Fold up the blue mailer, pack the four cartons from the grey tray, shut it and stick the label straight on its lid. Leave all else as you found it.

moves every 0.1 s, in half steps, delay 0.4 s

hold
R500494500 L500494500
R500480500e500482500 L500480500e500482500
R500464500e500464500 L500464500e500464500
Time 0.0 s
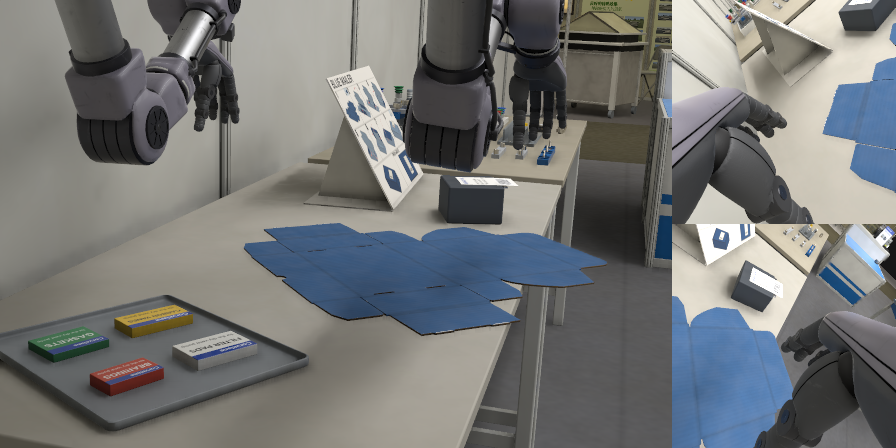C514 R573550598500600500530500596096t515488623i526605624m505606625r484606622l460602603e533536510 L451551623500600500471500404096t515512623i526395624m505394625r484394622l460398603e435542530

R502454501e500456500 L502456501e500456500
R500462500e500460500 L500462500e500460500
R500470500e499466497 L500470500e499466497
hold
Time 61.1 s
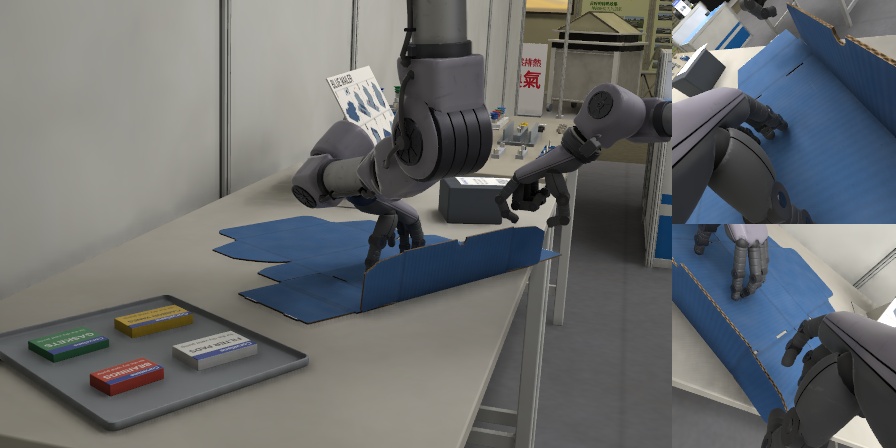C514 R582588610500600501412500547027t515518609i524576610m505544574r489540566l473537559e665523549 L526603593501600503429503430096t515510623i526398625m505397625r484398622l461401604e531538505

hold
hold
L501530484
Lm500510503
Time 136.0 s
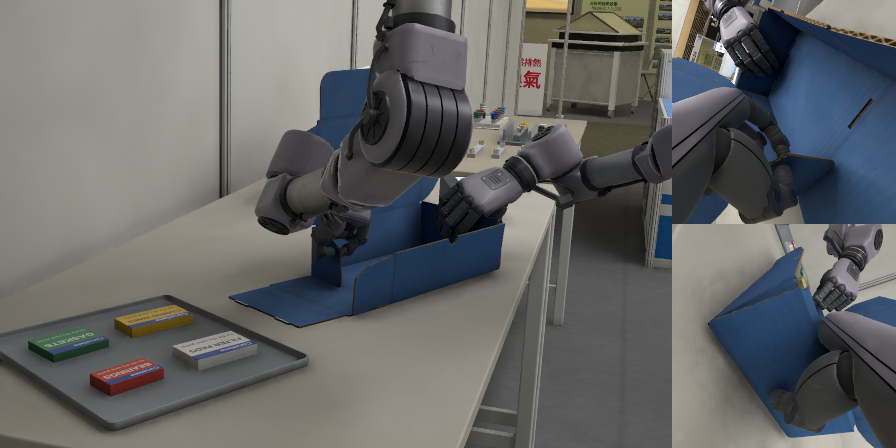C514 R553598617452585523433482428004t515541621i522559624m505561624r488562621l468564609e634537565 L502595577478588543424513436000t515463608i521451610m505455563r488457555l472460551e521531474

R501526498r500499500
R503530499t501504499m500499499
R503534499t501496502i500502501m500501501r500500501l500501500
R503534499t502501501i500499500m500499500r500497501
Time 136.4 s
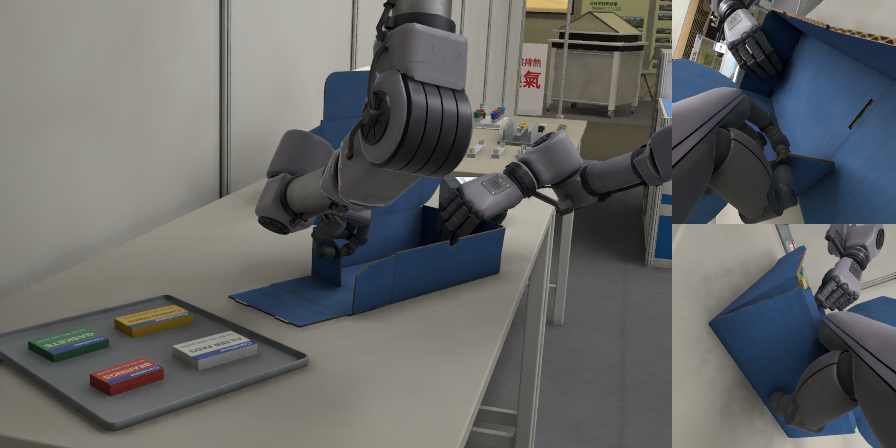C514 R553600617451584522433480428007t514538622i522561625m505561625r488562620l468564609e633537566 L502595577478588543424512436000t515463608i521451610m505455563r488457555l472460551e521531474

R503532499t502507498i500497499r500495501l499500500
Rt501497501i500501500m500501500r500500501l500498500
Rr500502500
Rt501495502
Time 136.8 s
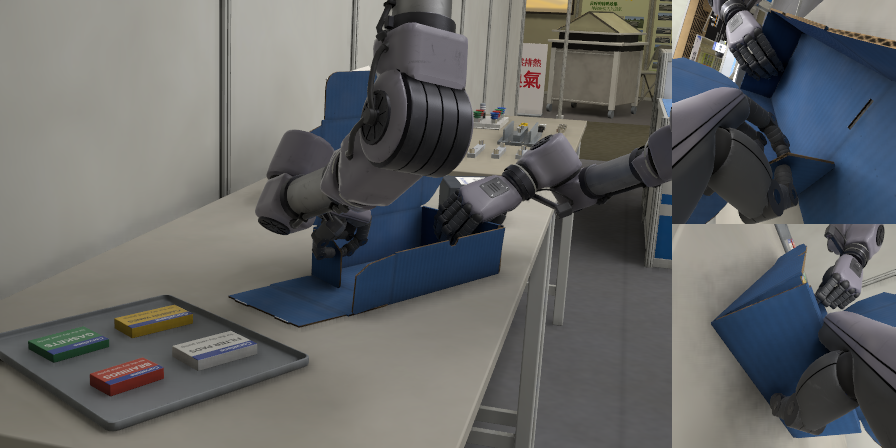C514 R553601617452585521432479429008t514537622i522559625m505560624r488562621l468564609e632537566 L502595577478588543424512436000t515463608i521451610m505455563r488457555l472460551e521531474

hold
R503530502t500499500
hold
Rt500501499
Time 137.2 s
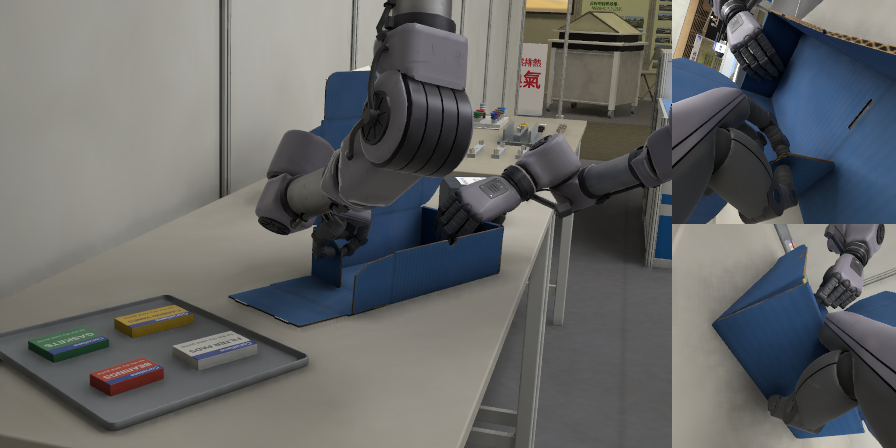C514 R553602616453586520432479429011t515534624i522560625m505561625r488561622l469563609e632537566 L502595577478588543424512436000t515463608i521451610m505455563r488457555l472460551e521531474

R502520501t500498500i500503500m500503500r500503500l499503500 Lt504488496i499515487
R499500502t500494500i501507500m500506500r499506500l499505500 Lt501499500i500502499
R495478504503498499500t500490500i501510500m500509500r499509500l498510500 Lt500501500i500499500
R493458503495500490500t500489500i501511500m500511500r499511500l498511500
R496448502490502479500t500488500i501511500m500511500r499511500l498511500 Lt500501500i500499500
R498450499488504475500t500488500i501511500m500511500r499511500l498510500 L500502500t500501500i500499500
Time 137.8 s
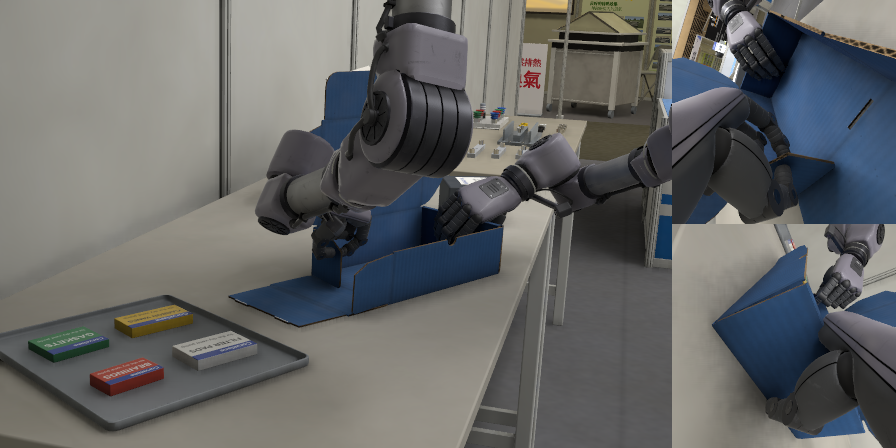C514 R553602616453586520432479429014t515532624i522561625m505562625r488562622l469563609e632537566 L502595577478588543424512436000t515463608i521451610m505455563r488457555l472460551e521531474

R497454498488504475500t500488500i501511500m500511500r499511500l498509500 L499484497t500505501i500496500
R497456498487504472500t500488500i501511500m500511500r499511500l498510500 L501446496498500499500t501510501i501488500m500501505r500502504l500502504
R496458499487504472500i501508500m500508500r499508500 L504432479493500496500t501512501i502485500m500502507r500503506l500501504
R493460500486504474500m500505500 L511452450482498491500t501510499i502486500m500501508r500503507l500501504
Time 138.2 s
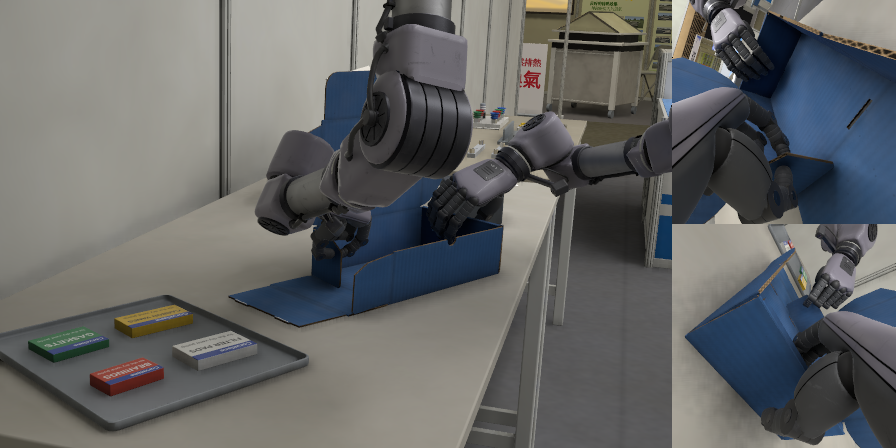C514 R553594617461590518430483430039t515520624i523574625m505574625r487574622l466576609e632537567 L502595577478588543424512436000t515465608i521450610m505455563r488457555l472460551e521531474

R481466485486504477500r500502500l500501500 L519476427475496486500t500510500i501488500m500500506r500501506l500501505
R455482456489506481500 L519492419474496485500t500511504i501489500m500500505r500500505
R438502438491506485500 L519498417472498484500t500508503
R436524437492504487500 L519500417470498483500t500504501l500500502
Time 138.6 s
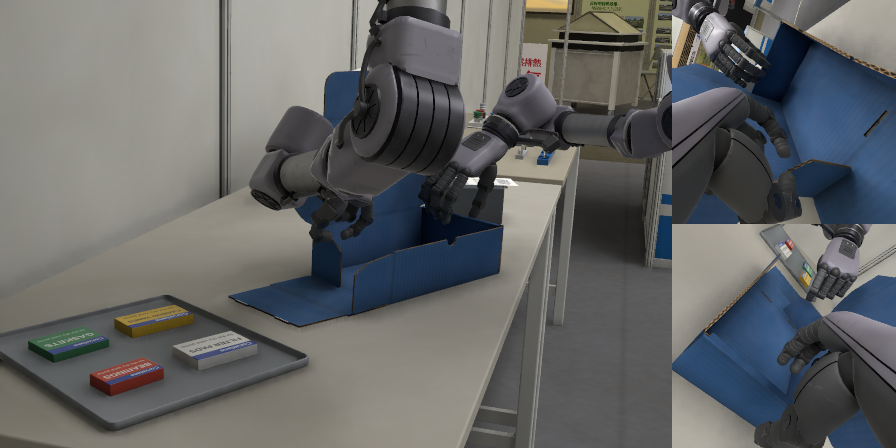C514 R553584616481598510426492434066t515506624i524587625m505587625r486588622l463588609e628538570 L502586575479589541424512436011t515473609i522439610m505456567r488459558l473461554e517529470

R453552455494502491500 L520500418470496483500t500500498l500500501
R478578479 L521500421472496484500t500498497
R494588491 L518502436477498487500t500498498
R499578497 L509502468488498492500t500498499
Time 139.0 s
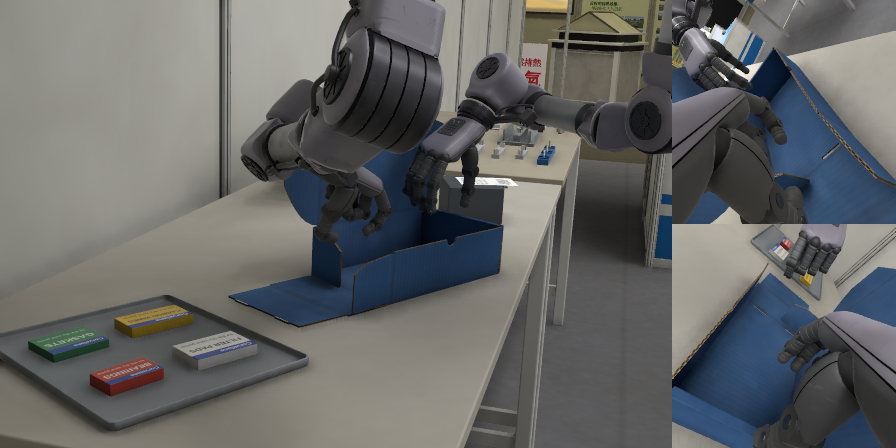C514 R545580608496600502422498437070t515504624i524589625m505589625r485589622l463589609e615538566 L507583558488597522427507432030t516486612i523425610m505456574r489460565l473462559e510521458

R501562503 L502500494497500498500
R501542503
R502528501
Rt498501500
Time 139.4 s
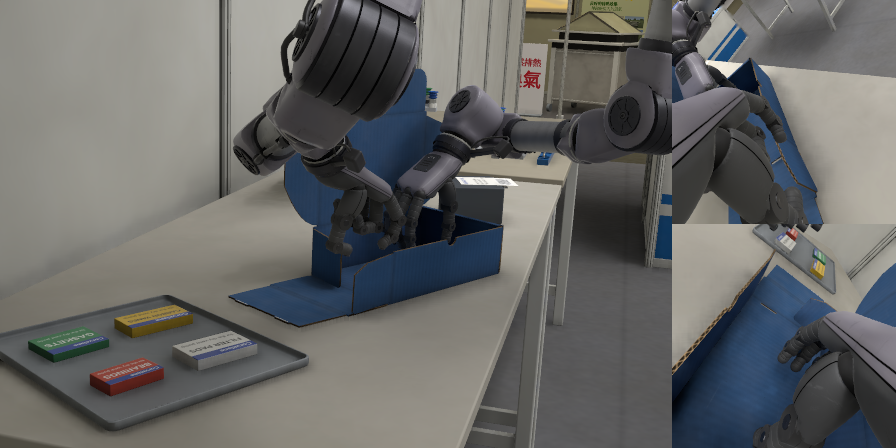C514 R538596601500600499422500438070t515504624i524589625m505589625r485589622l463589609e608538562 L512583540499600502429500429029t516485609i524424610m505457574r489460566l473462559e504513450

hold
R506528499500500500500t497503501i500501501m500501502
Rt496503501
L498510499
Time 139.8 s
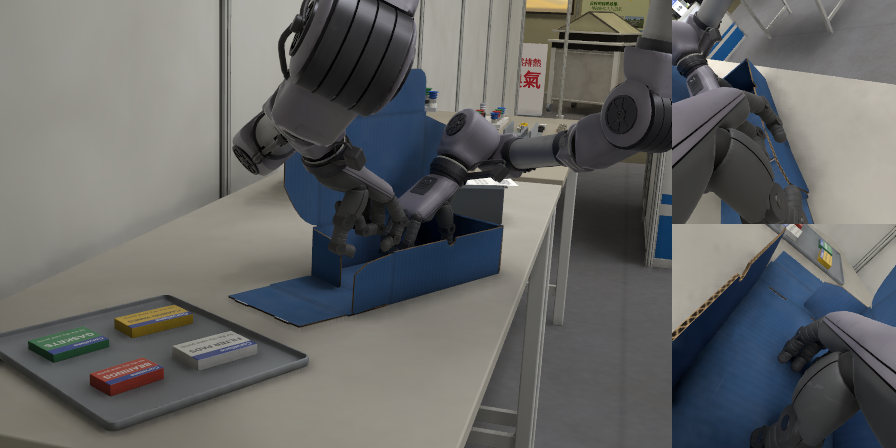C514 R538603601500600500421500438071t517503624i524588625m505589624r485589622l463589609e607537564 L512583539500600500429500429029t516484609i524424610m505457574r489460566l473462559e504512450

Rm500502502 L497534501
Rt495504500i500502500 L495550504
L495554504
Rt494504500i500502500 L487544508
Rt494505500m500502502 L469520518
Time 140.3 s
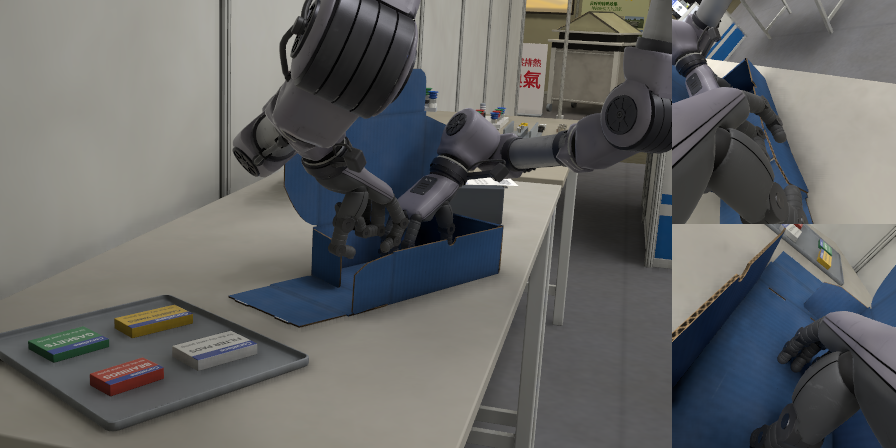C514 R538602601500600499421499438070t517503624i524588626m505588625r485589622l463589609e607538564 L512584539500600500429500429028t516484609i524424610m505457574r489460566l473462559e505513450

Ri500502500m500502502 L457502529
Rt493505500i500502500m500502502 L458496539
L470498545
L480498552
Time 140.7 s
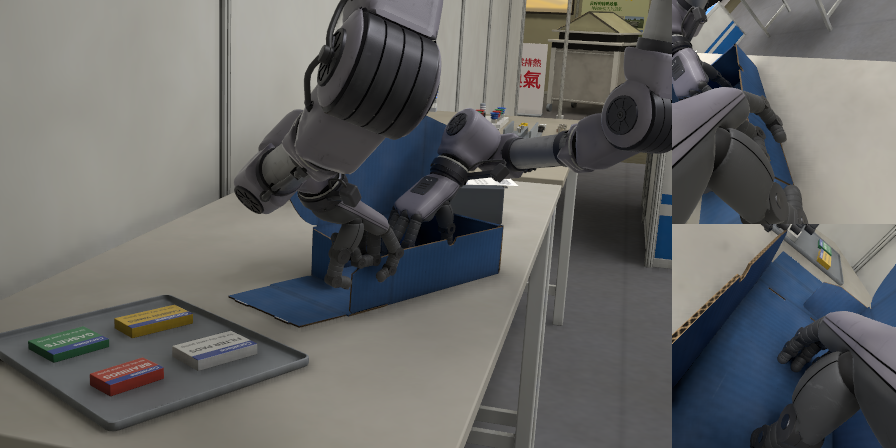C514 R538602602500600499421499438071t517503624i524589626m505589625r485589622l463589609e607538564 L511595540500600500429500429028t516484609i524424610m505457574r489460566l473462559e510518455

Ri500503500 L491498554m500500501
Rt492506500 L502496556
Rm500503502 L512498551
L523500549
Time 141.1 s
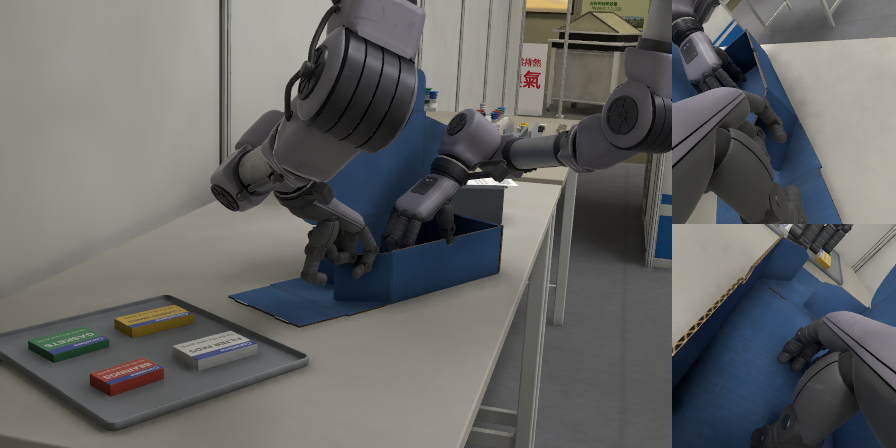C514 R538602602500600499421499439071t517503624i524589626m505589625r485589622l463589609e608538564 L503595547500600500429500430028t516484609i524424610m505457574r489460566l473462559e505523462

Rt492506500 L534500544
Ri500503499 L542498535i500500499
Rt491506500 L547498523
Rt491507500 L551500514
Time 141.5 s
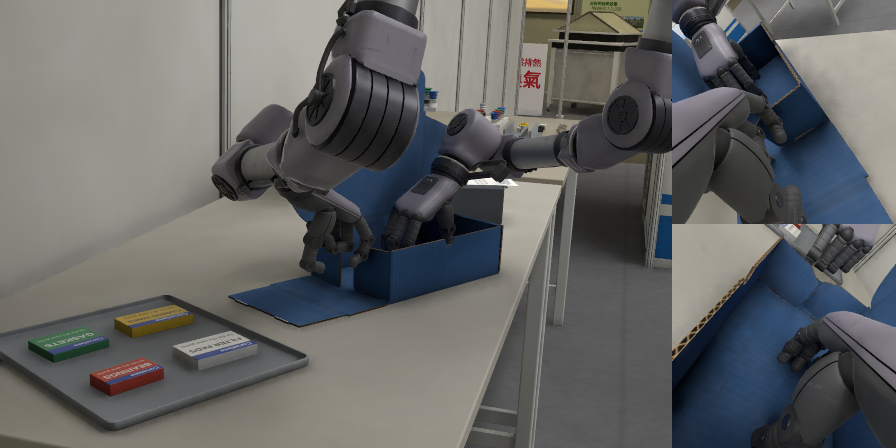C514 R538602602500600499421499439071t516503624i524589626m505589625r485589622l463589609e608538564 L502595559500600500429500429028t516484609i524424610m505457575r489460566l473462559e508529473

Ri500499500m500503503 L554500502i500499500
L554500490
Rt491507500i500498501 L542502487
L520502492i500499501
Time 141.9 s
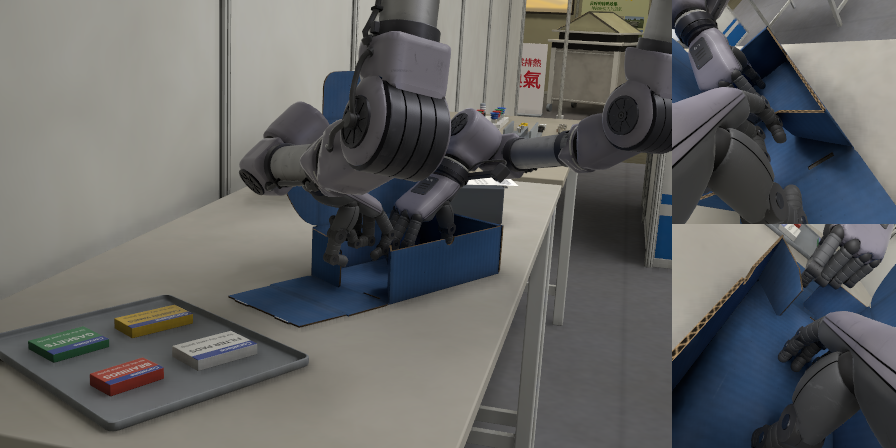C514 R538602602500600500421499439072t516503624i525591625m505589625r485589622l463589609e608538563 L511595568500600500429500429028t516483609i524425609m505457575r489460566l473462559e517533480

Ri500499500 L501480496
R506530499t492508500 L489440495501500498500
Rt498505500m500501501 L467426485506498494500
Rt501508500i500497500m500498500 L428450472510496488500
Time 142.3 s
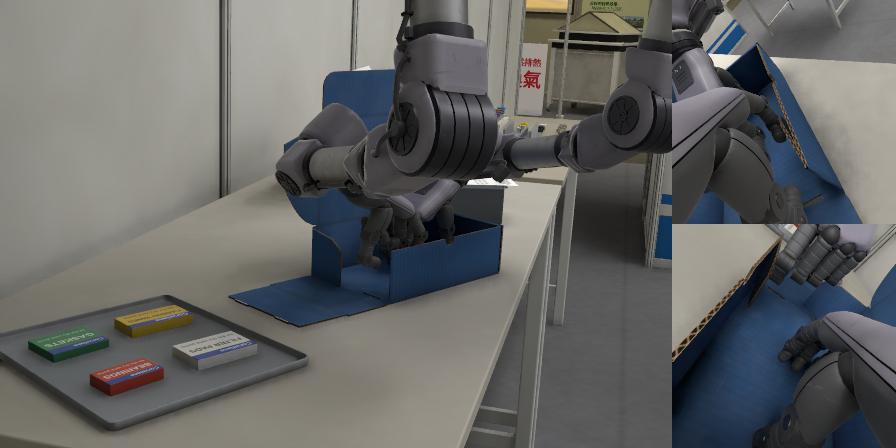C514 R538602601499600500421499439071t515504624i524590625m505589625r485589622l463589609e608538563 L522595568500600500429500429028t516483609i524424609m505457575r489460566l473462559e529533480

Rt501509500i500496501m500496500 L402488460512496486500
Rt501508500m500497500 L397514456508496491500
Rt501507500i500498500 L408536454505498496500
Rt500505500i500499500m500499500 L415554451
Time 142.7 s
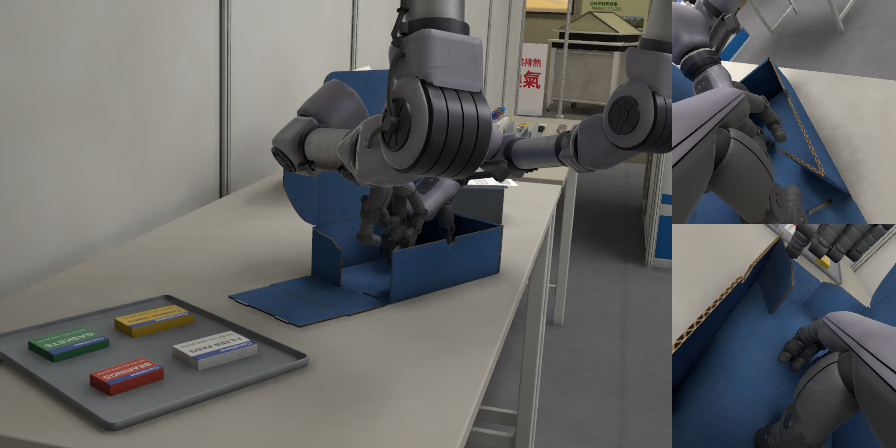C514 R538602602499600500421499439069t514505625i524589625m505590625r485589622l463589609e608538563 L520585567501600503430503429028t516483609i524424610m505457575r489460566l473462559e523532475

Rt500504501i500499500 L419564449499502502500
Rt500504501m500500501 L424566452497502505500
Rt500503501 L437554461
Ri500500501 L468528479
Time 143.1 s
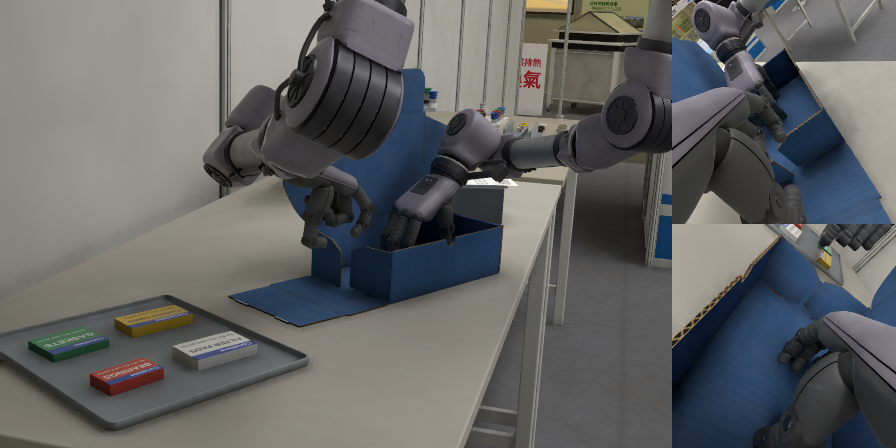C514 R538602602500600499422499438070t515504624i524588626m505589625r485589622l463589609e607538564 L500586558509599509432513428028t516483609i524424610m505457575r489460566l473462559e501524466

Ri500501500
hold
Rt500502500
hold
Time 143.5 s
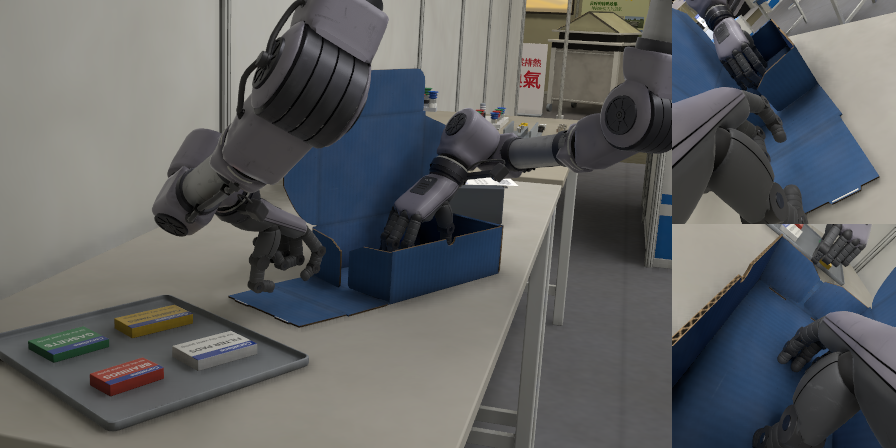C514 R538602602500600500422500438070t515503624i524588625m505589624r485589622l463589609e607538564 L484599548508599508431511429028t516483609i524424610m505457575r489460566l473462559e494522466

L499502497
L499520494
L497538493
L499536494
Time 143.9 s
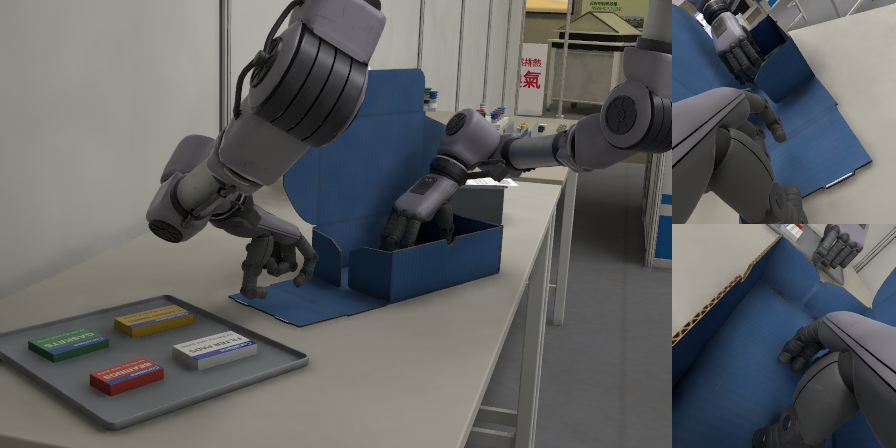C514 R538602602500600500422500438070t515504624i524588625m505589624r485589622l463589609e607538564 L483600547507599508431511428028t516483609i524424610m505457575r489460566l473462559e494522466

R507528497 L499524497
R505528496 L509512508
R503528495 L521506519500500500500
R503528495 L520500513508500491500
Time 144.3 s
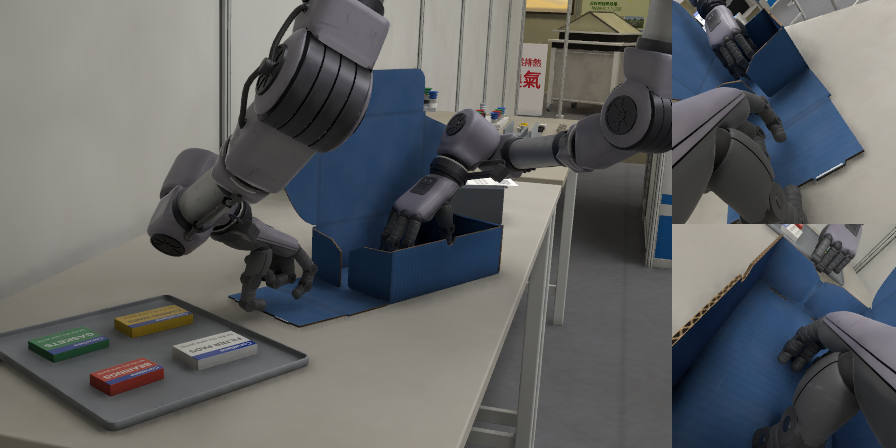C514 R538603602500600500422500438070t515503624i524588625m505589624r485589622l463589609e607538564 L483605547507599508431511428028t516483609i524424610m505457575r489460566l473462559e495523468

R503528495 L511494505519500482500t499498500
L509490504524500475500t499496500
L508488503524500475500t500495499
L507484504521500478500t500493498
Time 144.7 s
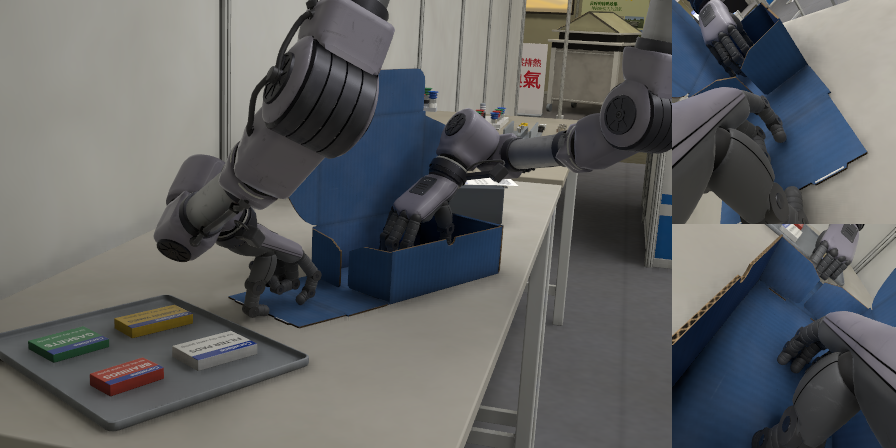C514 R537603601500600499422499438070t515501624i524586625m505586624r485589622l463589609e607538564 L484606548507599508431511429031t516486609i524424610m505457575r489460566l473462559e497525470

L508480505518500483500t501492497
L511476509511500490500t501491497
L516472513t501490497
L520472518498500503500t501490496
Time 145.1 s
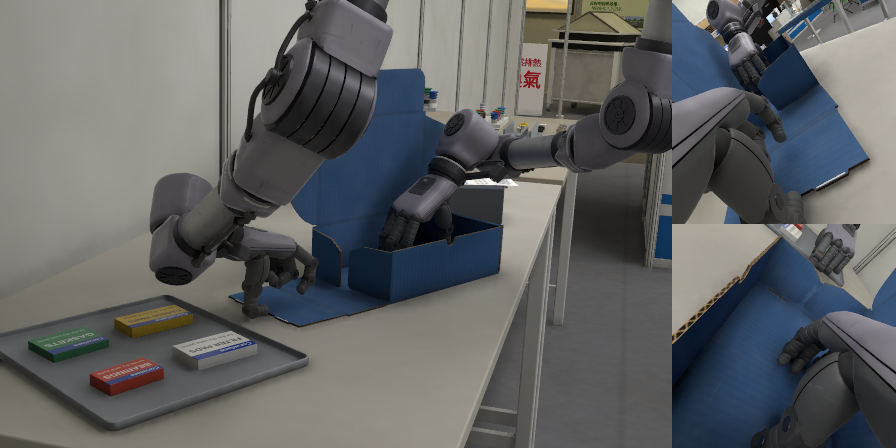C514 R537603601500600499422499438070t515500624i524585625m505586624r485589622l463589609e607538564 L485604548523594523434533432033t514488610i524424610m505457575r489460566l473462559e497526471

L525474521493500507500t501489497
L530478524490500508500t502490497
R508528498 L532482528489500510500
R512528500 L535488530489500510500t502492498
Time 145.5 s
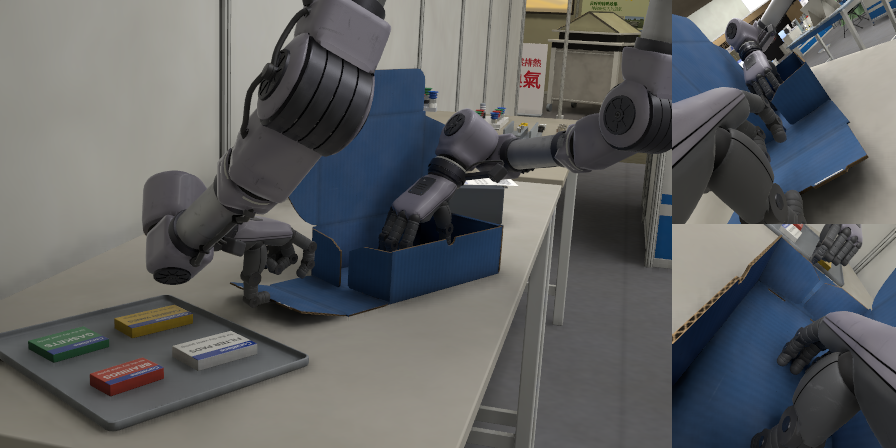C514 R537603601500600499422499438070t515500624i524585625m505585624r485589622l463589609e607538564 L485599549527592528436539434032t515487609i524424610m505457575r489460566l473462559e496525470

R512528503 L536496529490500508500
R512528503 L529504521494500506500t500495500
L519512510t500498501
Lt499499502
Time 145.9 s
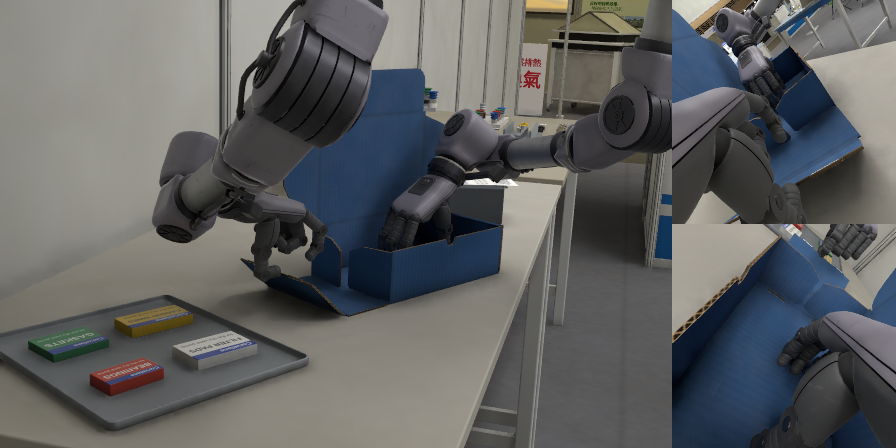C514 R537603601500600499422499438070t515499624i524584625m505584624r485589622l463589609e607538564 L488592552518597519433526431026t516481607i524424610m505457575r489460566l473462559e495522466

Lt499500503
L511516505t499498503i500502500
L517518511500500500500t499496503i499505500
L522522517498500503500t499496503
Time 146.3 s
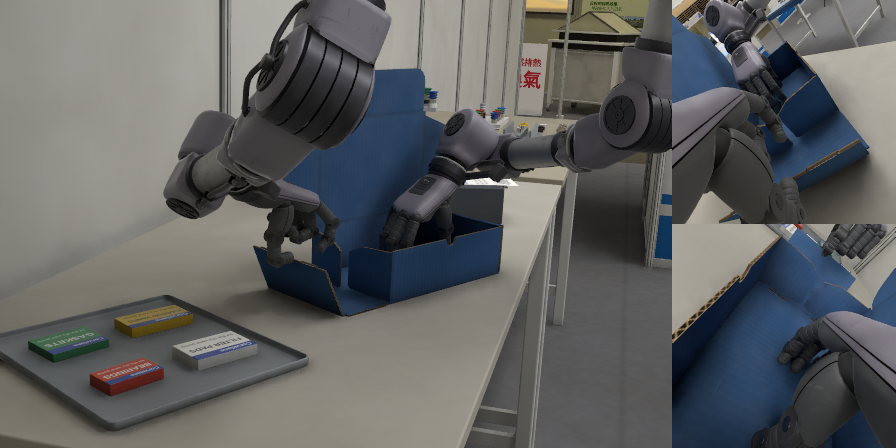C514 R537603601500600499422499438070t516501624i524586625m505587624r485589622l463589609e607538564 L491590554513598514431519430023t516478605i524424610m505457575r489460566l473462559e496522466

R512528500 L526528519495500504500t499497503i499505500
L524532518495502504500i500505500
L517532511t498505505i499505500
Lt500505501i500505500
Li499505500
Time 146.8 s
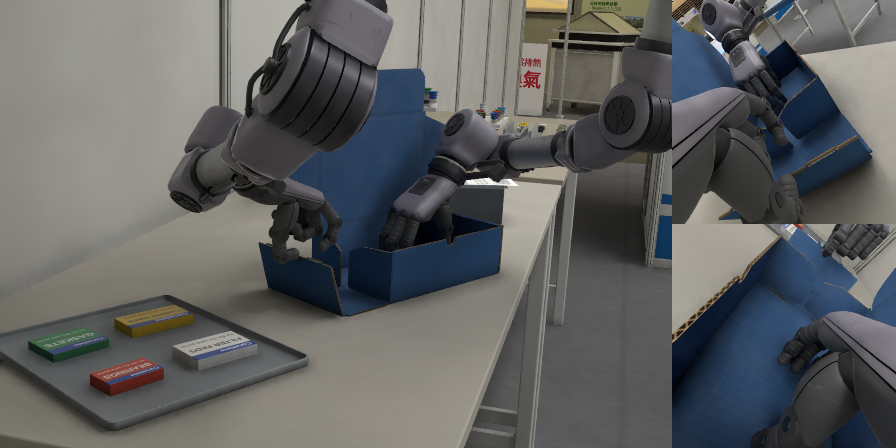C514 R537603601500600499422499438070t516501624i524586625m505586624r485589622l463589609e607538564 L492589556512599512431517430018t517475605i523428610m505457575r489460566l473462559e497523467

Li500505500
Li500505500
L501500498i500505500
Li500505500
